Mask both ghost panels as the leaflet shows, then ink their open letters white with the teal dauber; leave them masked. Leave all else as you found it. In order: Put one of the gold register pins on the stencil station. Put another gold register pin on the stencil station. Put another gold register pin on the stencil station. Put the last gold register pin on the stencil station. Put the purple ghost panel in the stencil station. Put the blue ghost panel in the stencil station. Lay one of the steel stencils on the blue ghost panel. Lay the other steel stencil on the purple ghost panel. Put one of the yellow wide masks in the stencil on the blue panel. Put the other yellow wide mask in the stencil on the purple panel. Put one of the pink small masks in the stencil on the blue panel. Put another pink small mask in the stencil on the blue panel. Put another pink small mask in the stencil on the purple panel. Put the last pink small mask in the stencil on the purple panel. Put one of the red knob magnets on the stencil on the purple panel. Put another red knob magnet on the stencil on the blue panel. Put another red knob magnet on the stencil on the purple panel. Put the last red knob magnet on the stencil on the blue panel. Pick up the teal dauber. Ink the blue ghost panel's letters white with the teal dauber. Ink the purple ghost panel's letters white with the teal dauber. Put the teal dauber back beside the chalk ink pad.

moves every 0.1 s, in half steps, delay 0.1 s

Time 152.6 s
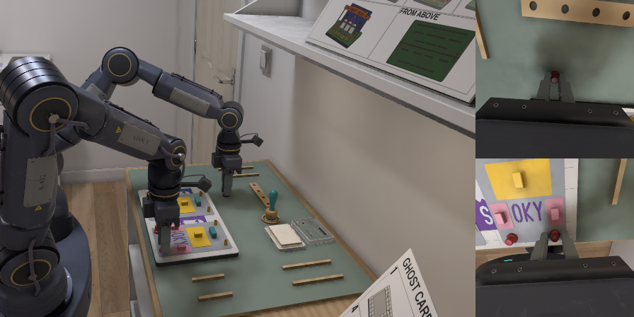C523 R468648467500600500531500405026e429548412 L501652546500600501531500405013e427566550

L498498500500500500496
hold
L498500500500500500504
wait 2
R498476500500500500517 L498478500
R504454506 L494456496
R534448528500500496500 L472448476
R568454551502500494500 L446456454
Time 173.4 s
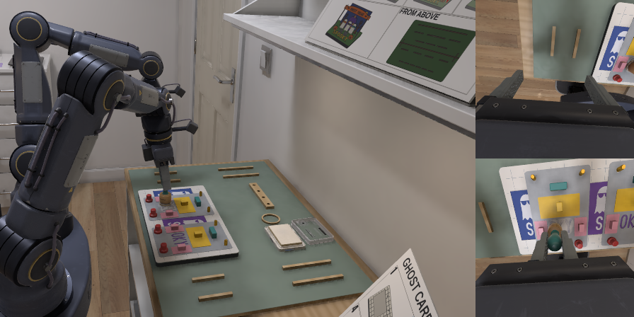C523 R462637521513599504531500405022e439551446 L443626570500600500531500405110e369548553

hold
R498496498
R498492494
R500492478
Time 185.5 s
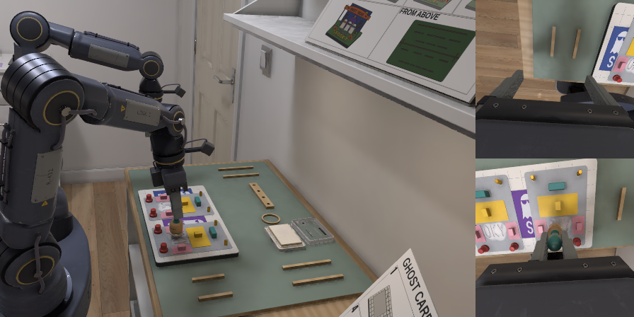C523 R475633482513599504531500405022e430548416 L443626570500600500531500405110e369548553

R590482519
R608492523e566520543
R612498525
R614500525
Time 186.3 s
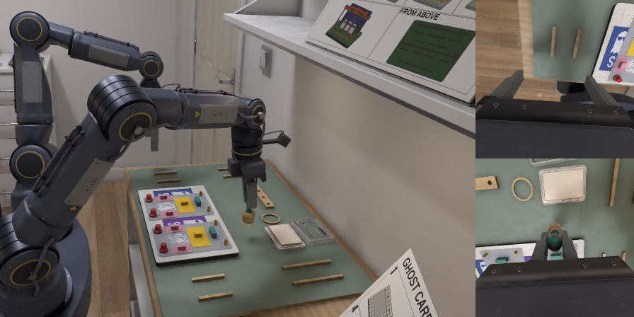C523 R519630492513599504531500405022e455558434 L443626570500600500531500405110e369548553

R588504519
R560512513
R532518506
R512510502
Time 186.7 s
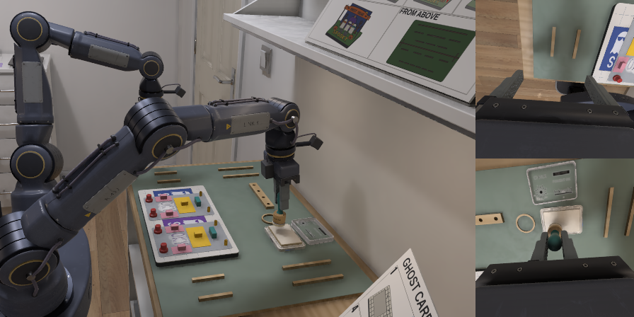C523 R537633496513599504531500405022e468571445 L443626570500600500531500405110e368548553

R502502500
hold
hold
R496508498
R496516498
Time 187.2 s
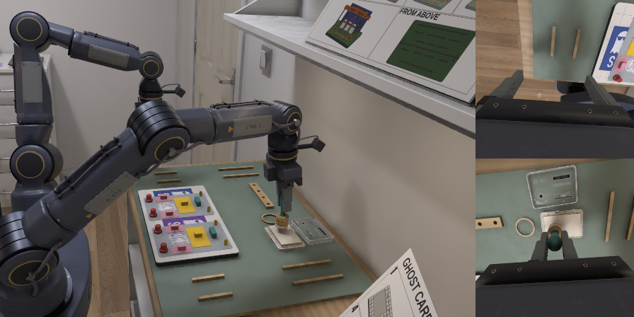C523 R537634496513599504531500405022e468571445 L443626570500600500531500405110e368548553

R498516498
R500512498
R498506498
hold
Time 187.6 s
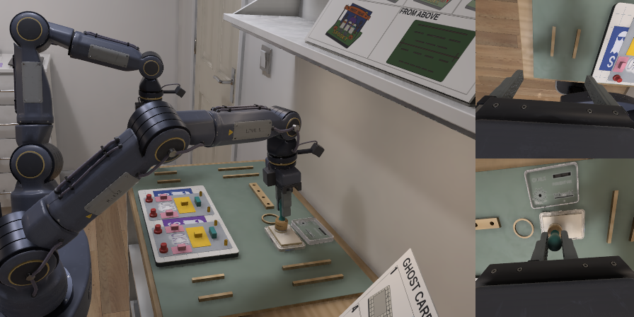C523 R537637496513599504531500405022e468571445 L443626570500600500531500405110e368548553

hold
hold
hold
hold
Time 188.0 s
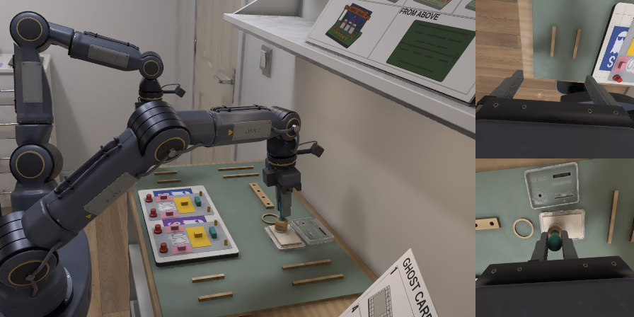C523 R537637496514599505531500405022e468571445 L443626570500600500531500405110e369548553

hold
R498498498
R494482498
R482464496
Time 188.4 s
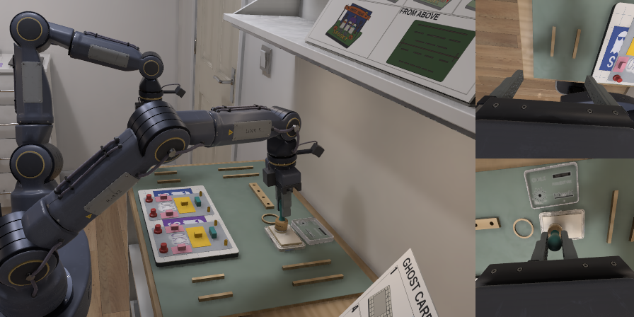C523 R537636496513599504531500405022e468571445 L443626570500600500531500405110e369548553

R446462488
R408474479
R386484475
R380492473
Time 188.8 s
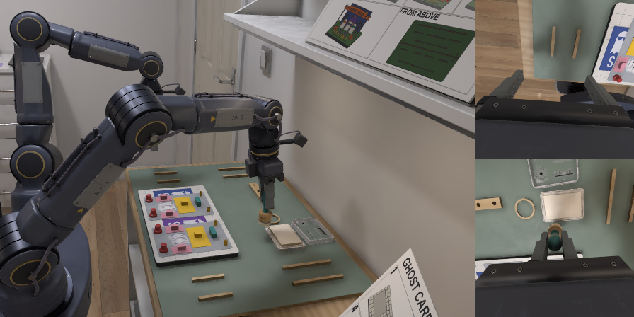C523 R523630493514599504531500405022e461563439 L443626570500600500531500405110e368548553

R382496473
R382496473
R380496473
R380496473
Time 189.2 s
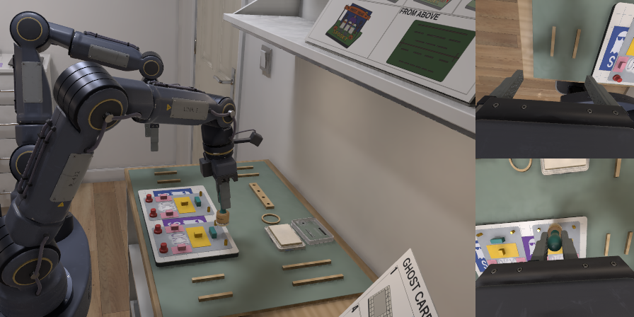C523 R497630488514599505531500405022e444552427 L443626570500600500531500405110e369548553

R392500475
R404506477
R442518488
R476528496
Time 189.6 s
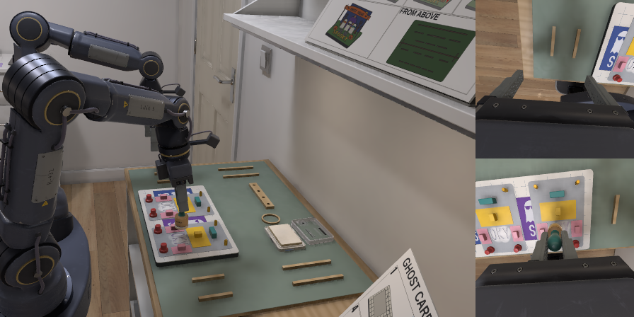C523 R475632482514599504531500405022e430548416 L443626570500600500531500405110e369548553

R494520498
hold
hold
hold
R498506500
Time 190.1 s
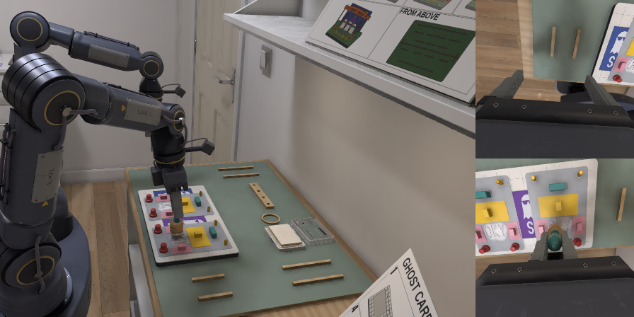C523 R474634482513599504531500405022e430548416 L443626570500600500531500405110e369548553

R498512502
R500514500
R498510498
R498506498
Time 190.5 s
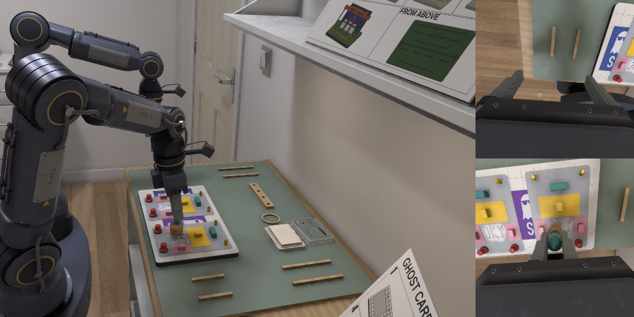C523 R474637483513599504531500405022e431548417 L443626570500600500531500405110e369548553

hold
R498496500
R498492496
R498492478
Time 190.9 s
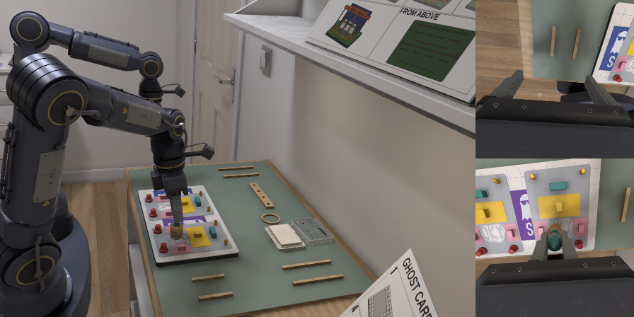C523 R474637483513599504531500405022e431548417 L443626570500600500531500405110e369548553

R498496464
R500502472
R500506488
R498506498
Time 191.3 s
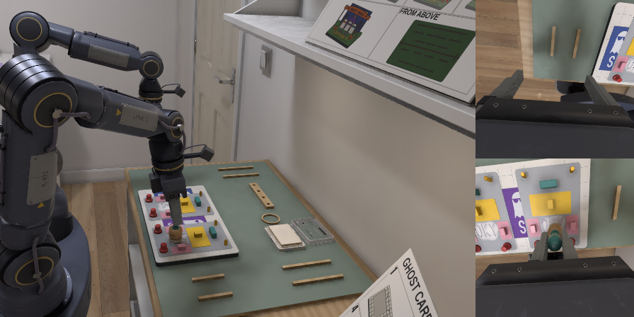C523 R474637477513599505531500405022e429548414 L443626570500600500531500405110e369548553

R498502500
R498496500
R502492500
R516492498
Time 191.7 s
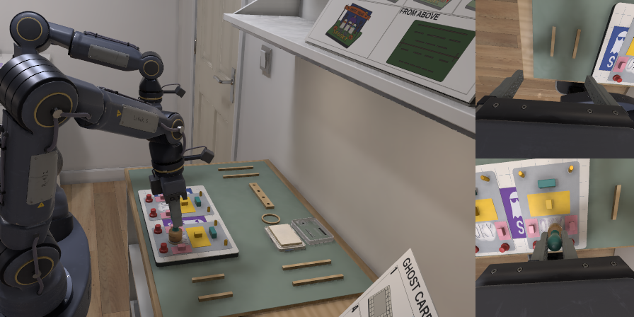C523 R474637477513599504531500405022e429548414 L443626570500600500531500405110e369548553

R526496494
R518502496
R506508498
hold
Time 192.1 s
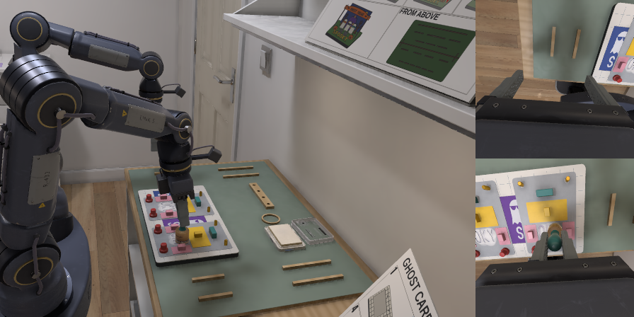C523 R478637477513599504531500405022e430548415 L443626570500600500531500405110e369548553

hold
R498496498
R498492502
R490492524
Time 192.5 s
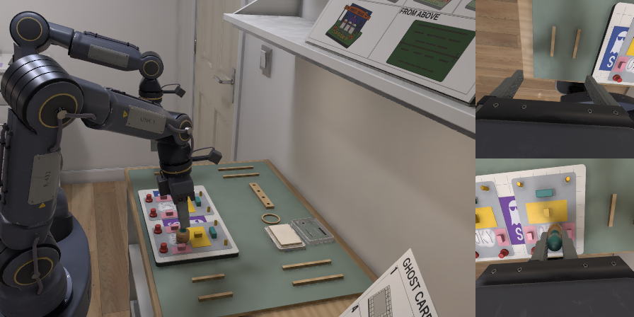C523 R478637477513599504531500405022e430548415 L443626570500600500531500405110e369548553

R484496542
R488502530
R494506508
R498506498
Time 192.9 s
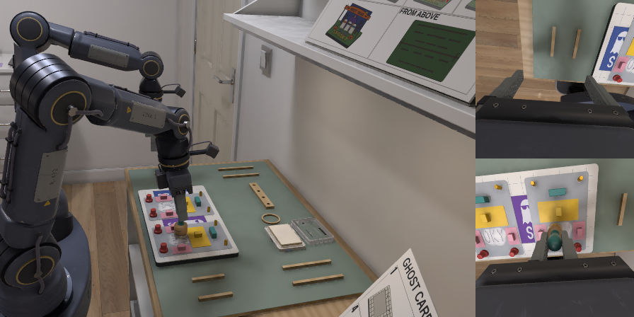C523 R476637483513599504531500405022e432548418 L443626570500600500531500405110e369548553

hold
R498496498
R498488498
R498474500
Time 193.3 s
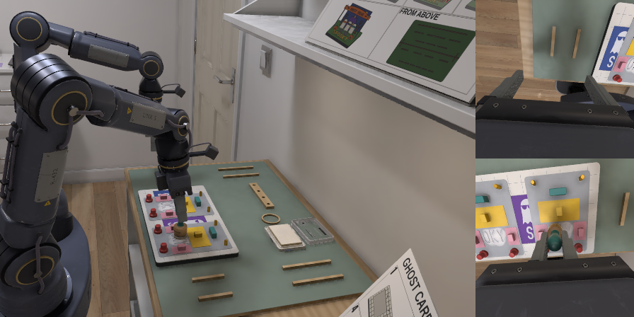C523 R476637483513599504531500405022e432548418 L443626570500600500531500405110e369548553

R500466504
R506466530
R509472560
R511484570
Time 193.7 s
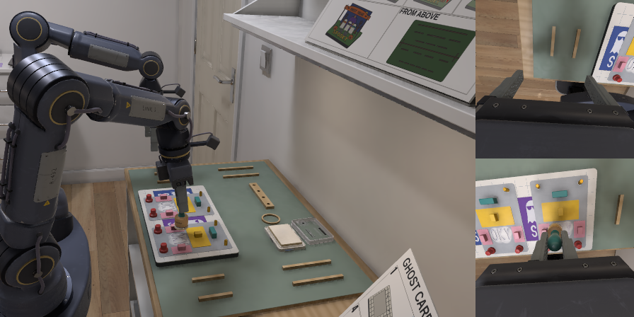C523 R477631486513599504531500405022e432548419 L443626570500600500531500405110e369548553

R511494566e538510548
R510498550
R506498532
R502498514
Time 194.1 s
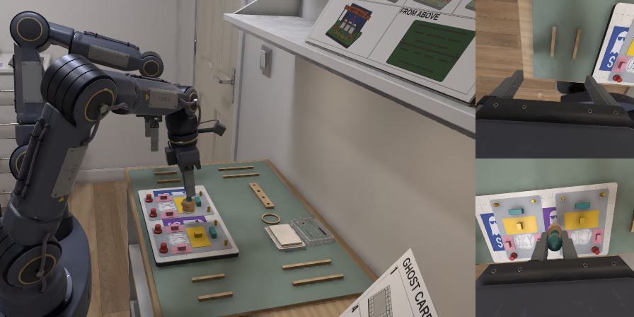C523 R480629500513599504531500405022e440550429 L443626570500600500531500405110e369548553

hold
hold
R498498498
R500498500
R518500504
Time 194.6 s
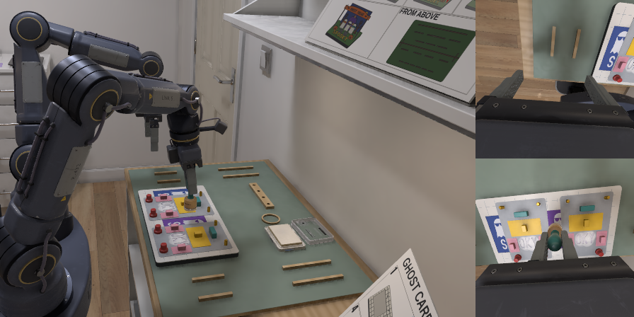C523 R480629502513599504531500405022e441550431 L443626570500600500531500405110e369548553

R540502508
R568506515
R592506521
R608508525
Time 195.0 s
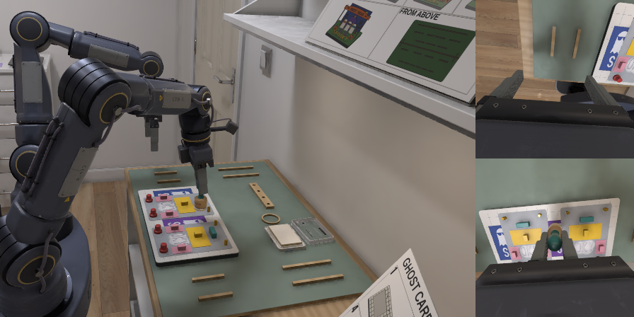C523 R492630505513599504531500405022e448554437 L443626570500600500531500405110e369548553

R610508527
R612508527
R608508525
R602512523
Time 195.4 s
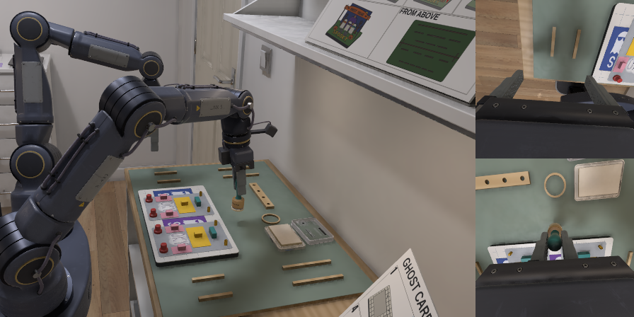C523 R516632511513599504531500405022e462566450 L443626570500600500531500405110e368548553

R586518521
R552524512
R524528504
R506524500
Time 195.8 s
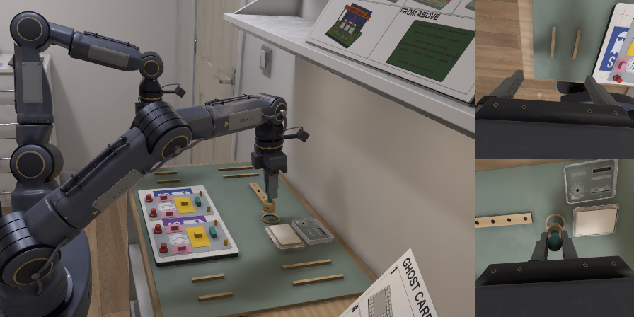C523 R531636515513599504531500405022e468576457 L443626570500600500531500405110e368548553

R500520500
R498512498
R498506498
R498502498
